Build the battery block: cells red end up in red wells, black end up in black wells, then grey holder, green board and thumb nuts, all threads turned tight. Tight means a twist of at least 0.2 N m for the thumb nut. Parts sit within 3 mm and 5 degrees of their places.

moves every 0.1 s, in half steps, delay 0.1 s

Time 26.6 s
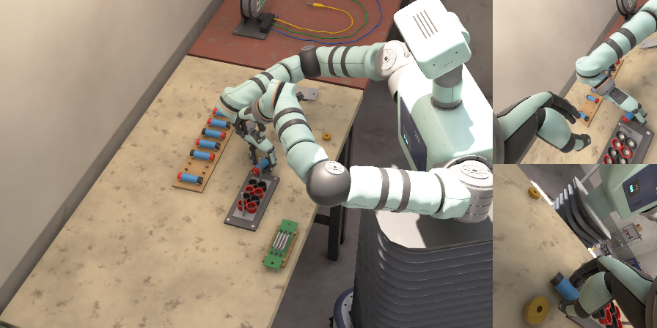C546 R494853590493599488583500444033t512516604i518562606m503562605e533810650 L488802566500600500581500441030t512482605i518440605m504439606e529756480

Rt501504501i500493500m500495500
Rt500505500m500495500
Rt500506500i500493500m500494500
Rt500506500i500493500m500494500
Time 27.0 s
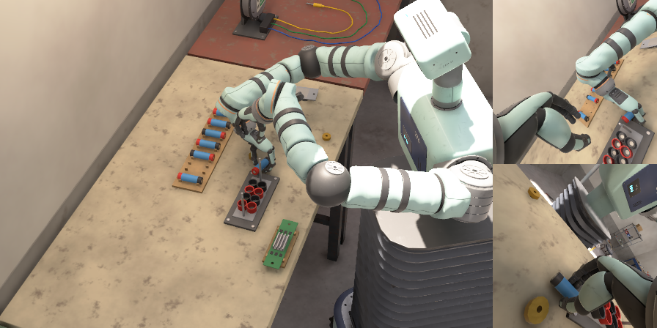C546 R494853590493599488583500444024t513520605i518556606m503557605e533810650 L488802566500600500581500441030t512482605i518440605m504439606e529756480

Rt500505500i500493500m500494500
Rt500500499i500498500m500494500
Rt500506498i500495498m500499499
Rt501514496i500491496m500498498
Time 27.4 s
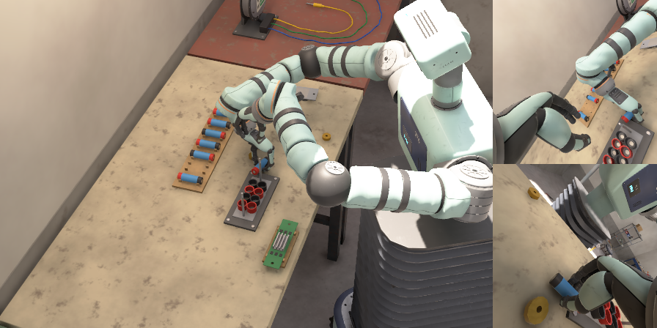C546 R494853590493599488583500444018t512521605i518552606m503552606e533810650 L488802566500600500581500441030t512482605i518440605m504439606e529756480

Rt502521494i499487495m500496497
Rt502522493i499487495m500494497
R504488498
R504478500500502502500i499486495
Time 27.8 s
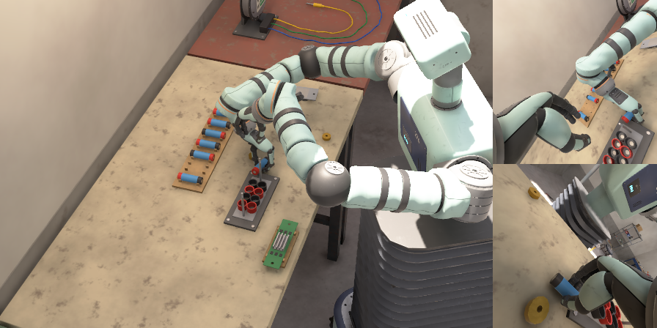C546 R494853590493599488583500444016t512523604i517551606m503552605e533810650 L488802566500600500581500441030t512482605i518440605m504439606e529756480

R500462500498512504500m501494498
R498450502496526508500
R498442506493544512500e534494536
R496440508491560516500
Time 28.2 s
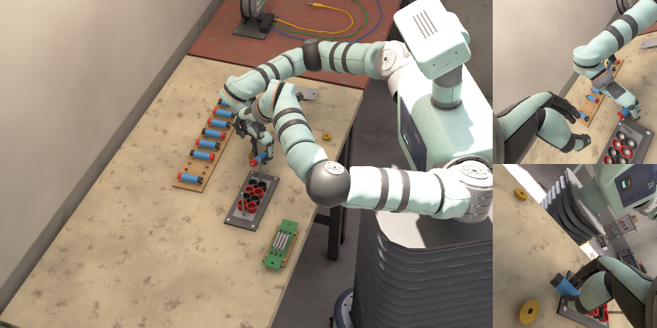C546 R493845590486598488574502433016t512524604i517552606m504552605e534807653 L488802566500600500581500441030t512482605i518440605m504439606e529756480

R494440508489570519500 L504496502
R494442508487572523500 L504496506
R494444506485564527500 L503494514
R498446502483552531500 L503492522
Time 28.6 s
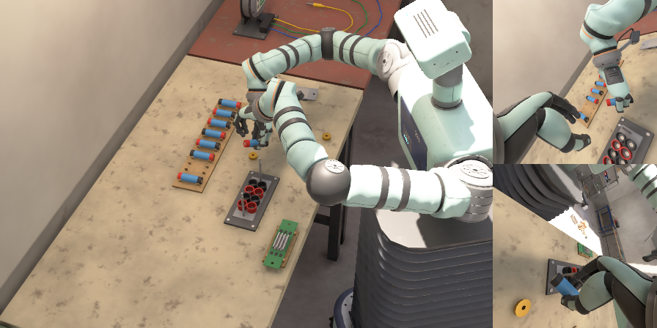C546 R491832593465594492530503405016t512524604i517551606m504552605e546805664 L488802567500600500581500441030t512482605i518440605m504439606e529756481

R502454498482532543500e557530519 L505490526
R506460494481512555500e564562505 L505488530
R510466492481494565500e574584490 L504488532
R512470491485484571500e579596474 L504488532
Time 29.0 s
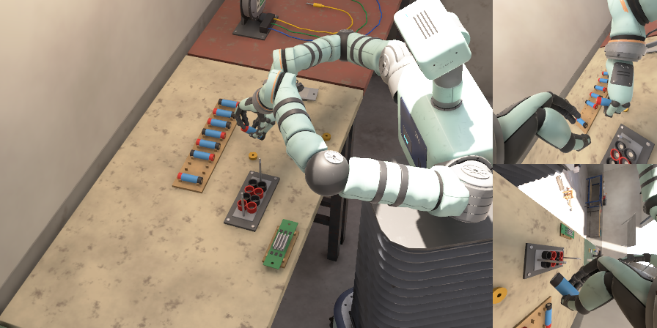C546 R490822592434574489511495401016t512524604i517551606m504552605e559811669 L489800574500600499581500441030t512482605i518440605m504439606e528755487

R511472489486480575500e580598458 L506488532
R509472490486478575500e575592446 L506488532
R506476490487482569500 L506488532
R504480490489486559500 L506490532502498500500
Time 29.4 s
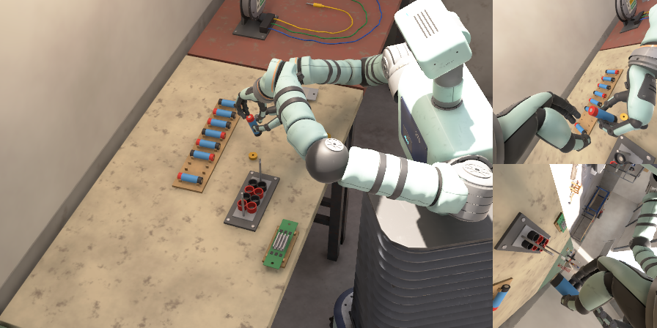C546 R491815590408528471529496404016t512524604i517551606m504552605e576830661 L489798581500600499581499441030t512482605i518440605m504439606e529754495

R504486492492488542500 L503492530
R504490496495492526500 L503496526
L503506518
R502496496500500504500 L505514512
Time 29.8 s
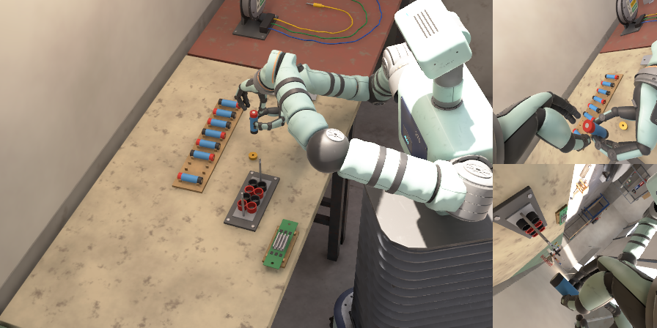C546 R491812589407500464536499407015t512524604i517552606m504552605e583840652 L490798588501600500581500442030t512482605i518440605m504439606e530754502

R502496496 L504518504
L502520500
L504516498
L504508498
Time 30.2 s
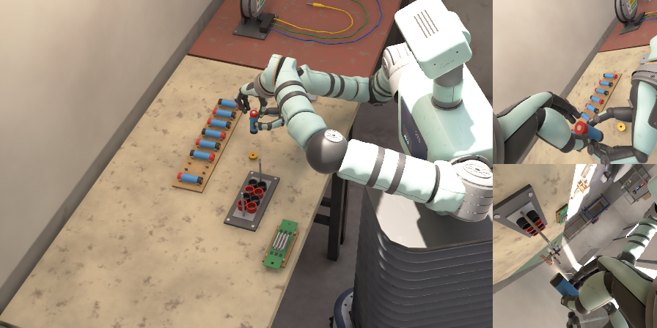C546 R491812589407500464536500407015t512524604i517552606m504552605e583841651 L490803589501600500581500442030t512482605i518440605m504439606e530757503

hold
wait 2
L502498496t500495500i500505500m500506500
L502498494
Lt500495500i500506500m500506500
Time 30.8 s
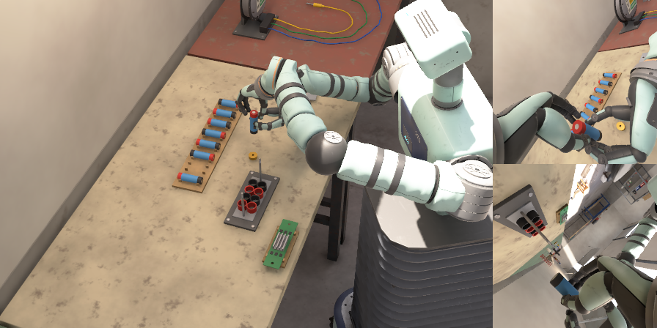C546 R491812589407500464536500407015t512524604i517552606m504552605e583841651 L490803589500600500581500442028t512481605i518440605m504440606e529758503

Lt500495500i500506500m500506500
Lt500496500i500506500m500506500
Rt503519494 Lt500501500i500501500m500506500
Lt500496499i500504499m500502499
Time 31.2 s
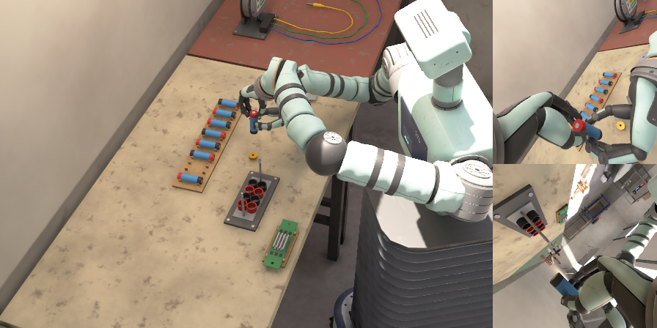C546 R491812589407500464536500407015t512524604i517552606m504552605e583841651 L490804589500600500581500442017t512476605i518446606m504448606e529758503

Lt501488497i500508498m500503498
Rt502515496i500489496m500495498 Lt502484495i499510496m500503497
R504496500t501505499i500496499m500498499 Li499510497m500504498
R506496500t500499500i500501500m500501500 Li499510497m500505498
